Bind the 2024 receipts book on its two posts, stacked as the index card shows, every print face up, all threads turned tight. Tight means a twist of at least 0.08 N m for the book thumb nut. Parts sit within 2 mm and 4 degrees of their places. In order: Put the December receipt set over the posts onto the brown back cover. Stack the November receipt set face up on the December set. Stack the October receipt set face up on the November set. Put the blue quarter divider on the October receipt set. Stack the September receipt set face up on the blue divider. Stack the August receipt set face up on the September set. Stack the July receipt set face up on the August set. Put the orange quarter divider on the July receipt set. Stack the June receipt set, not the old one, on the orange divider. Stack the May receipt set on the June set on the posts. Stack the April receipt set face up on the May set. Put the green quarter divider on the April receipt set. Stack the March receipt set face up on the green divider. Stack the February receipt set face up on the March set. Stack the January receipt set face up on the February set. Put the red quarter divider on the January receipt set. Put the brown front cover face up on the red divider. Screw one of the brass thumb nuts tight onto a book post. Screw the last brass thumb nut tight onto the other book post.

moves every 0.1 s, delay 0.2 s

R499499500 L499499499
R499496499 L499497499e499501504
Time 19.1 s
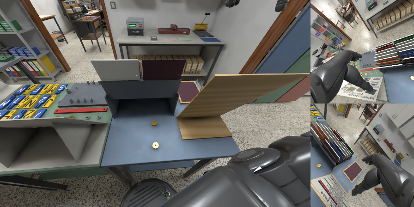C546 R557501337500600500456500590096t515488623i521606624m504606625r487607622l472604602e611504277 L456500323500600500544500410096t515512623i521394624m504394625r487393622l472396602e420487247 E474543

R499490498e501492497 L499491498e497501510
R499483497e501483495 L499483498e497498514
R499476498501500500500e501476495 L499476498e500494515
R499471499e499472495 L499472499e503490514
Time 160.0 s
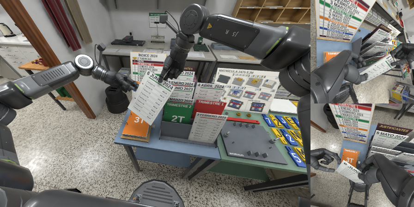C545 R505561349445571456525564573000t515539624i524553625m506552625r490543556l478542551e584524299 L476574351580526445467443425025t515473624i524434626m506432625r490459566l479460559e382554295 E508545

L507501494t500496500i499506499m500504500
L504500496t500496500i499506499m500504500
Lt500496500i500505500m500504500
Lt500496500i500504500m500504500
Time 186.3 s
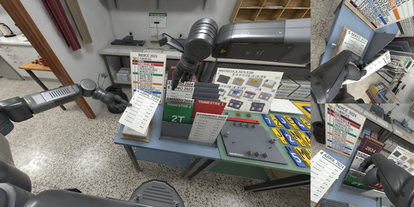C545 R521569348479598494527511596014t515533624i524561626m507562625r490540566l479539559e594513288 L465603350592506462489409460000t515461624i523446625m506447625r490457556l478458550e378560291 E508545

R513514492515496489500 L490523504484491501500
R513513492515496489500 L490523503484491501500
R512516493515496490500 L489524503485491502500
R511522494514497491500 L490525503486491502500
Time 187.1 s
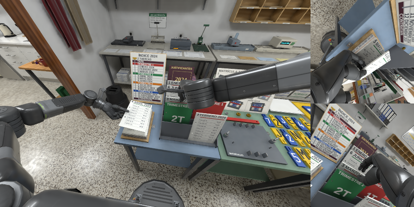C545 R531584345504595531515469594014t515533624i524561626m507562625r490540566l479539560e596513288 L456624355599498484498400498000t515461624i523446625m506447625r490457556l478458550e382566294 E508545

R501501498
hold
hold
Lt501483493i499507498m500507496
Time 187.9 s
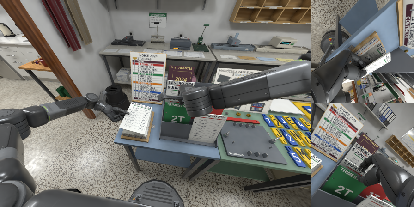C545 R531588345505595532514467593014t515533624i524561626m507562625r490540566l479539560e595516290 L456628355599498485498400500000t515461624i524447625m507447625r490457556l478458550e383569295 E508545

R501499499 L501498499
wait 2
R501503500498500500500 L501501498499499499500
R501508501497501500500 L501504497499498499500
R502510501496501500500 L501506497499497498500
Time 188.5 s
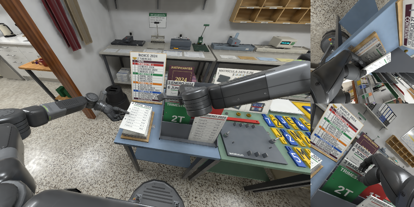C545 R531589345505595532514468593014t515533624i524561626m507562625r490540566l479539560e595517290 L456628355599498485498400500000t515461624i524447625m507447625r490457556l478458550e383569295 E508545

R501508500497500501500 L501505498499498498500
R501507498498500501500m499500500e498501501 L501505498e501508497
R501506497 L501504498500500501500e501508499
R501505497 L501504498500500504500
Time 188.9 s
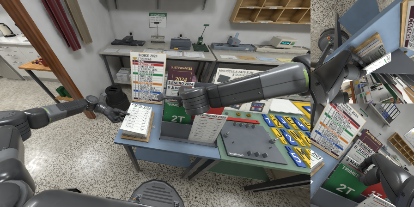C545 R531593346504596527515472595014t515533624i524561626m507562625r490540566l479539560e595518291 L456630355599496488496400501000t515461624i524447625m507447625r490457556l478458550e383571294 E508545

R501505497 L501502499501500507500
R501506498 L501502499501500509500
R501505498 L501501499502500509500
L501501499501500506500
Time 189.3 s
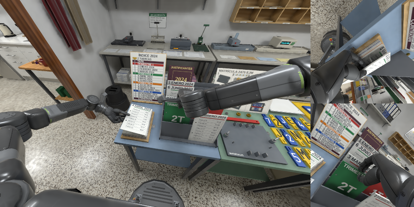C545 R531595345505596527515473595014t515533624i524561626m506562625r490540566l479539560e594519292 L456632355599502488502400501000t515462624i524448625m507448624r490457556l478458550e383571294 E508545

Lt502482493i498505498m499505498
hold
hold
hold
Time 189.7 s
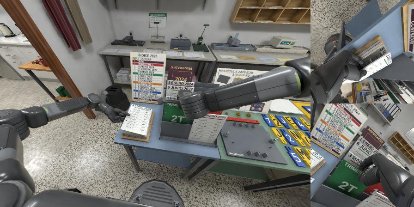C545 R531596345504596527515473595014t515533624i524561626m506562625r490540566l479539560e594520293 L456632355599509488509400499000t515462624i524448625m507448625r490457556l478458550e382569294 E508545

hold
hold
R501499498
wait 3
R501499498492500501500t500505500i500494500m500496500 L500501498501500504500
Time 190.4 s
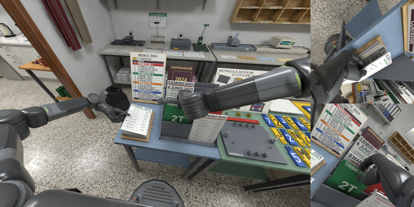C545 R531596345504596527515473595014t515533624i524561626m506562625r490540566l479539560e594520292 L456632355599509488509400499000t515462624i523447625m507448625r490457556l478458550e382569294 E508545

R501499498485500502500 L501502498501500509500
R501498498481500503500t500505500i500494500m500495500 L501503497502500514500
R501498498481500503500t500505500i500494500m500495500 L501503498502500517500
R500498498484500503500t500504500i500494500m500495500 L501503498502500518500
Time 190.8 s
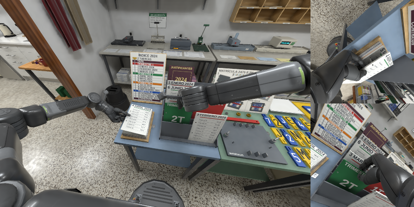C545 R531596344503599514516486598006t515537624i524556626m506558625r490540566l479539560e594519292 L456633355598517488517401498000t515462624i523448625m507449625r490457556l478458550e382568294 E508545

R500499498488500503500t500505500m500495500 L502502498502500519500
R501499498490500502500t500505498i499496498m500499499 L502502498503500519500
R501498498491500502500t501513495i498493497m500496497r500501498l500500498 L502502498503500517500
Rt502521491i497490495m500493495r500500497 L501502498502500514500e506488508
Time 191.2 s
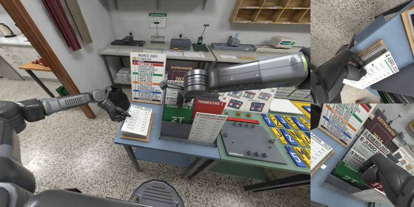C545 R530596343499600493516507598000t515539625i524552626m506553626r490540566l479539560e595518291 L456634355591541489541409494000t515461624i523447625m507448625r490457556l478458550e383562297 E508545

Rt503522491i497489496m499491495r500500497l501500497 L501502498501500511500
R500499499500500500500r500500497 L500502498500500507500
R500499499i497489495r500500497l501501498 Li499507497m499507496
Rr500500497l501501498
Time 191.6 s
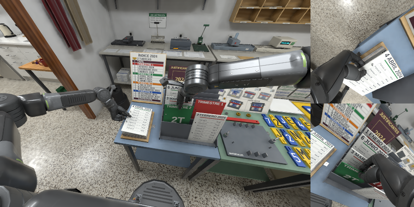C545 R530596342498599486516514598000t515541624i524552626m506554625r490540563l479539557e595519291 L456634355582556491556417492000t515461624i523446625m507447626r490457556l478458550e385558300 E508545

Rr500500497l500500498
Rl500500498
R501492499r500501497l500500498 Lt501491498i499504499m499504498
R501479499502500500500 Lt500499500i499500500m500499500
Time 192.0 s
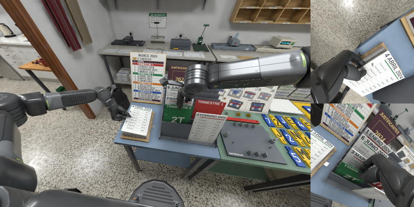C545 R530596342498599486516514598000t514541624i524552625m505554625r490540560l479540554e596519291 L456634355582557491557418492000t515461624i524446625m507447626r490457556l478458550e385557300 E508545

R501464499503500500500r500501498l500501498 L500501498t500501500i500499500
R501455498504500499500e501478485 L499501497t500501500i500498500m500498500
R501450497505500499500e500476483 L499500498t500501500i500498500m500497500
R500449494506500499500r500501499l500501499e501476481 L498499498t500502500i500497500m500496500
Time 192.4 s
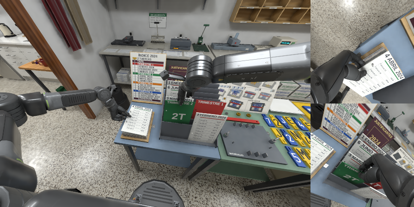C545 R530586342498599489516511598000t514541624i524552625m505554625r490541557l478541552e596516288 L456634355581557491557418492002t515463624i524445626m506446626r490457556l478458550e385557300 E508545

R500450490507500499500 L496498499t500509499i500492499m500487499r500502504l500501503
R499452486508500499500 L494497499t501515499i500487500m500480499r500501503
R500462483505501502500 L492496500t500512500i500488500m500480499r500502507l501502506
R503477481497504507500 L489495500t500506501i500491501m500483500r500500504l500501503
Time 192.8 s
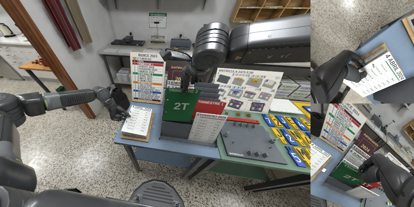C545 R530569340499600497516503599000t514541624i524552625m505554625r490542556l478542551e597506281 L455634355581557490557418492009t515466624i524441625m506443625r490457557l478458551e385557299 E508545

R502490487489506510500 L486490501501500500500i500495500m500495500r500500504
R496497497486506512500 L483482502502501499500i500499500m500504501r500500502l500500502
R487501506486506512500 L485472502504504497500m500507501r500500502
R481503512486506512500 L493462501507509494500i500501500
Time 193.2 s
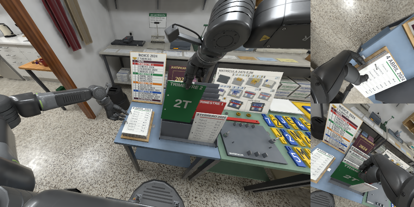C545 R530558334490599493521510597000t514541624i523552625m505554625r490542556l478542551e600503276 L449631356581557491557418492037t515478625i524428625m506422624r490459563l478460556e383557297 E508545

R478503515486507512500e482508521 L500457499509513492500m500503500r500501501l500500502
R478503516486507512500 L504456499510514491500r500501501e491491488
R478503515487506512500 L508459499511514491500e493492490
R479504515487506512500 L513462498511514490500r500500501l501501501
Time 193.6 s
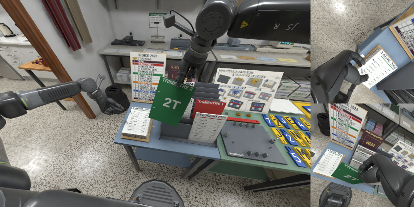C545 R521559339472593475526533591000t514541624i524552625m505554625r490542556l478542551e596507282 L447616356585551485547415476034t515478625i524429625m506429625r490459565l478460559e378554291 E508545

R480504515487506512500 L516467497511513491500
R480504515487506511500 L518469497511513491500
R482503513489506510500 L519470497511514490500
R485502509492504508500 L519472497510514490500
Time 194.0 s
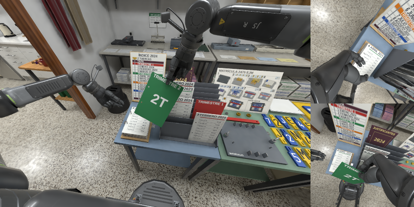C545 R511560345455580461526553580000t514541624i524552625m505554624r490542556l478542551e589513291 L452602355587543476530415456033t515478625i524429625m506429625r490460566l479461560e376552288 E508545

R491501505495503505500 L520471497510514490500
R497500501 L520471497511513491500
L520471497511513491500
R501499498500500501500 L520471496511513490500
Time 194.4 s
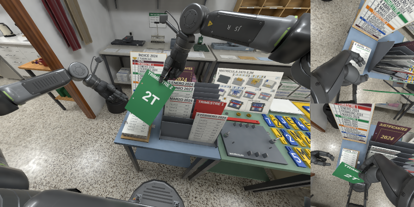C545 R505561348446571456525564573000t514541624i524552625m505554624r490542556l478542551e584518296 L459590354587536465508420440033t515478625i524429625m506429625r490460566l479461560e377552288 E508545

L520471497510513490500e505498509
L519472498510513491500e508497510
L517475498509511493500
L513480497507509494500
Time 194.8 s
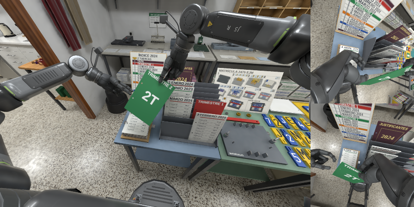C545 R505561348445571456525564572000t514541624i524552625m505554624r490542556l478542551e584518297 L467579353583531454486431429033t515478625i524429625m506429625r490460566l479461560e378552291 E508545

L509487497504506496500
hold
hold
hold
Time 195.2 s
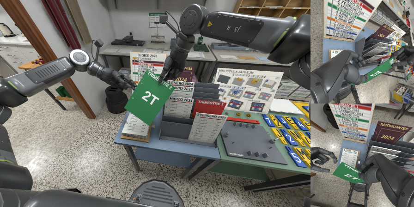C545 R505561348445571456525564572000t514541624i524552625m505554624r490542556l478542551e583518296 L471572352580529447473438426033t515478625i524429625m506429625r490460566l479461560e380551294 E508545

hold
hold
L501499498
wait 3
L506499494501498501500t500493499i500505500m500505500
Rt504521491r499501500 L511499489501495503500
L514499485501494503500t500494500i500505500m500505500
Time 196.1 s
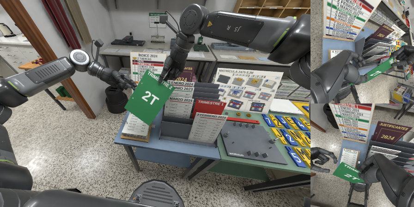C545 R505561348445571456525564572000t514541624i524552625m505554624r490542556l478542551e583518296 L471572352580529447473438426033t515478625i524429625m506429625r490460566l479461560e381551294 E508545

L513500486501495503500t500496500i500505500m500505500
L512501489t500497500i500505500m500505500
L511502493t500496500i500505500m500505500
L508502496t500496500i500505500m500505500
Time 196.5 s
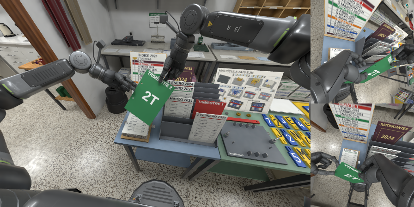C545 R505561348445571456525564572000t515541624i524552626m505554624r490543556l478542551e584518296 L475572348582532453480438424021t515471624i524435625m506435625r490460566l479461560e379550292 E508545

L505501497t500496500i500505500m500505500
Lt500496500i500505500m500505500
Lt500496500i500506500m500505500
Lt500496500i500506500m500505500
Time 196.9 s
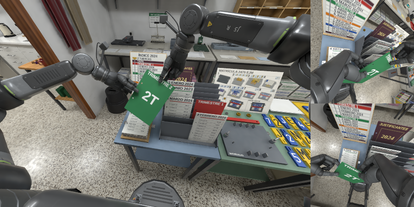C545 R505561348445571456525564572000t515541624i524552626m505554624r490543556l478542551e583518297 L479573346582533454481439423010t515466624i524441626m506441625r490460566l479461560e379550292 E508545

Lt500495500m500505500
Lt500497500
R501499499t502511496i499494498m500496498 Lt501493497i499504498m500502498r500500499l500500499
R500500498t501500500i500499500m500499500 L500499498t501487495i498507497m499505496r500500497l500500497
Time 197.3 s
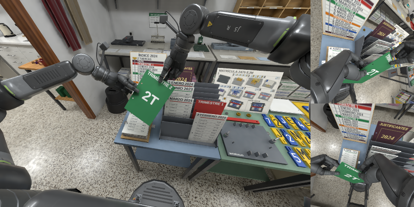C545 R505561348445571456525564572000t515541624i524552626m505554624r490543556l478542551e583518297 L479573346582533454481439423000t515462625i524448626m506447626r490460566l479461560e379550292 E508545

Rt500499500i500501500m500501500 L499501497t502482492i497508496m499507495l501500497
R500500498t500499500i500502500m500502500 L498502496t502484493r500500497
R502498499t500499500i500503500m500502500 L497504495t502484494i498509497r500500497l501499497
R505494501t500498500i500503500m500503500 L495506495
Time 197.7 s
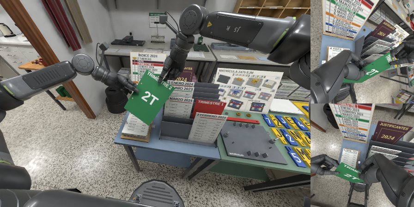C545 R505561348445571456525564572000t515539625i524553626m505554625r490543556l478542551e583518297 L478574346582533454481439423000t515461624i524448625m506448625r490460564l479461558e379551292 E508545

R509490504501500499500t500494500i500507500m500506500r500499502l501498502 L492511494499499501500r500500497l500500498
R514487507502499498500r500498506l500499503 L489517492497498500500r500500497l500500498
R516491507504498496500m501503501r500499505l501498506 L487523494493496500500
R516500504508496494500l500500504 L487526500488494500500i497507497r500499497l500499498
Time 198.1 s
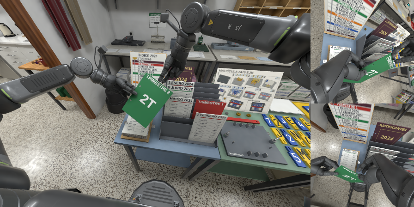C545 R506560349446571456525564573007t514536625i524557626m505558625r490542557l478541551e583518296 L476577344582533454482438423000t515461624i524449626m506448624r490460561l479460555e377552290 E508545

R516508500511494491500m501500500r500500502l500500502 L488527505484492500500
R516511499512494489500r500500502l500500502 L489528507482491499500e501503502
R517511499512494489500 L489528507482491499500i498508496m500507497r499499499l500499499e502503503
R516511498512494489500r500500502 L488527507483491500500
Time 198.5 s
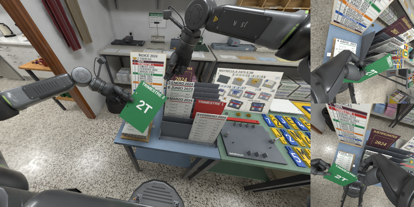C545 R513560352454580461526554580014t515533625i524561626m506562626r490541562l478540556e585516295 L471587344586526456487427433000t515461624i524449626m506448624r490459557l479460552e376555287 E508545

R516511498512494489500r500500502l501500501e508491491 L488528507482491500500
R515512498512494490500e507491491 L489528507482490500500i498508497r500498499l500499499
R516512498512494490500r500499501 L489528506483491499500
R517513499512494489500l500499501 L489528506483491499500
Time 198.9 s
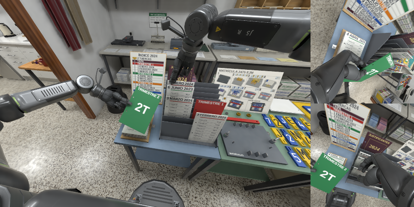C545 R519564352468590470526538589014t515533625i524561626m506562625r490541564l478540558e589513291 L466597347591516462494414449000t515461624i524449625m507448625r490458557l478459551e376556288 E508545

R516512499512494489500r500499501 L489528506482491500500
R516512498512494489500 L489527507482491500500
R515516498511494490500 L489528507483491500500
R513523498510495491500 L489529506484491500500
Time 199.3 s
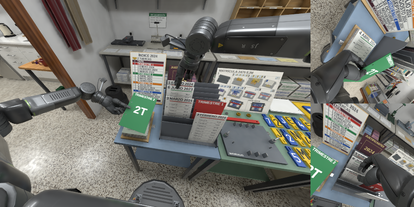C545 R526571353487598486522517596014t515533625i524561626m506562625r490540566l478539559e592511288 L461610351596505472498403475000t515461624i524449625m507448625r490457556l478458551e378560291 E508545

R510526498507496494500 L492530504487493500500
R506524498 L496528502492496500500
R503518499501500499500 L499522500497498500500
R501509499
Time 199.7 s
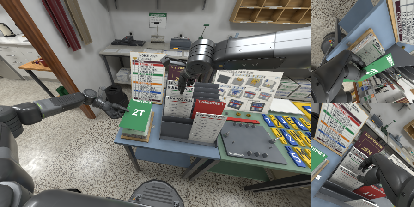C545 R532580353499600499516501599014t515533625i524561626m506562625r490540566l478539560e594512287 L457622355599500483499400497000t515461624i524449625m507448625r490457556l478458551e381565294 E508545

L500501499
L500498499500500500500
hold
hold
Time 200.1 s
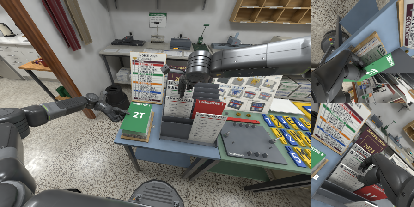C545 R532585353500600500516500599014t515533625i524561626m506562625r490540566l478539560e594514288 L456628355599499485499400500000t515461624i524449625m507448625r490457556l478458551e383568295 E508545

R501502501498500501500 L502501499499500502500
R501506502496500501500 L502503498498499503500
R501509503495500501500 L502503498498499504500
R502508503495499501500 L501503499499500503500
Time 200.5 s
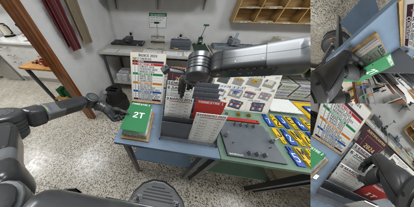C545 R532585353500600500516500599014t515533625i524561626m506562625r490540566l478539560e594514289 L456628355599499485499400500000t515461624i524449625m507448625r490457556l478458551e383568295 E508545

R502507502496500501500 L501504499499500503500
R501506500497500501500 L501505498500500502500
R501506498 L501503498501500504500
R500505497 L501502498501500507500
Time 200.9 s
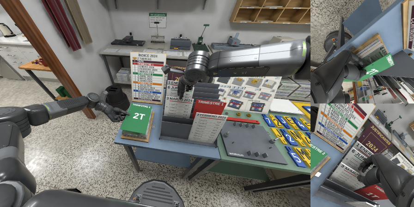C545 R532589355499600492515508599014t515533625i524561626m506562625r490540566l478539560e593517291 L456631355599504485505400503000t515461624i524449625m507448625r490457556l478458551e384568296 E508545

R501505497 L501501499501500511500m499504498
R501505497 L501500499502500512500
R501505497 L501500498502500512500
R501504497 L501501498501500510500
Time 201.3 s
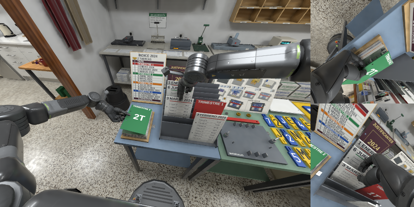C545 R532591354498600491515509598014t515533625i524561626m506562625r490540566l478539560e593518292 L456632355598513486514401502000t515461624i524449625m507450625r490457556l478458551e384566296 E508545

R500502498
hold
hold
hold
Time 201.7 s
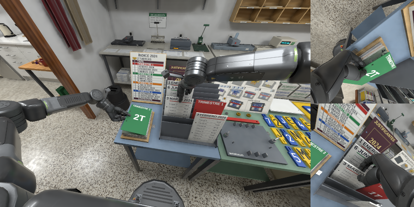C545 R532593354498600491515509598014t515533625i524561626m506562625r490540566l478539560e593519292 L456632355596526486526403500000t515461624i524449625m506449625r490457556l478458551e383563297 E508545

R501499498498500500500t500503500i500496499m500498500 L501500498501500504500
R501499497496500500500t500506500i500493499m500495500 L501501498502500509500
R501498497495500501500i500494500e497497500 L501501498502500513500
R500498496496500501500t500505500i500495500m500495500 L502502498502500515500
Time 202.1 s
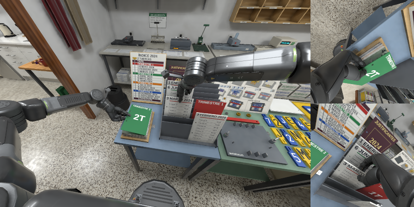C545 R532593353498599490515510598013t515533625i524561626m506561625r490540566l478539560e593519292 L457632355595528486528404499000t515461624i524449625m506449625r490457556l478458551e384562297 E508545

R500498494t500505500i500495500m500495500 L502502498502500515500
R500498492500500500500t500501500i499499500m500495500 L502502498502500515500e509486511
R500497490501500500500t501503499i499498499m500499500 L502502498501500513500
R500497490502500500500t501512496i498495498m500497498r500500499l501500499 L502502498501500510500
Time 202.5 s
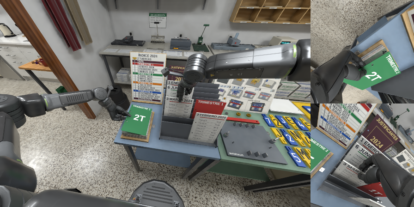C545 R532593352497599485515516598002t514538625i525554626m506555625r490540566l478539560e592518292 L457633355588545488545411496000t515461624i524449625m506449625r490457556l478458551e385558299 E508545

Rt502520493i498491497m499494496r500500497l501500497 L501502498
R501498497t503524490i497489495m499490494
R501498499r500500497l501500497
Ri498488495r500500497l501501497
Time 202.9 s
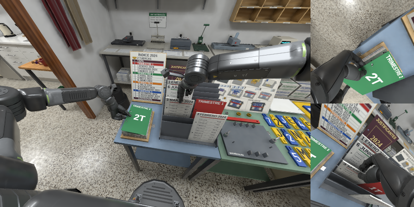C545 R531591349498599487515514598000t515540625i524554626m507555625r490540565l479539558e593516291 L456633355582557489556418495000t515461624i524449625m506449625r490457556l478458551e387553302 E508545

Rm499490495
R501492499r500500497l500500498 Lt501491497i499504499m500503498
R501479499501500500500r500501497l500500498 L500501498t500501500i500501500m500499500
R500465499503500499500 Li500499500
